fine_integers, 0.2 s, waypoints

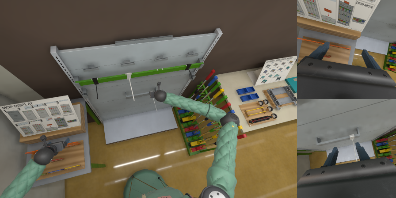R 853 -242 225, 57 -3 -82, -5 -100 0, 55. L 621 504 290, 51 -2 -86, -5 -100 0, 102. Base. Camera 339 67 1355, 37 -20 -91, -28 -95 9
85261,-24192,22506,29808,-739,9383,5525,62139,50377,29044,30207,-723,8212,10190,0,0,0

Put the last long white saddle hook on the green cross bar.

86335,-25766,17077,29806,-748,9389,5525,62173,50384,29070,30195,-717,8223,10243,6,4,0
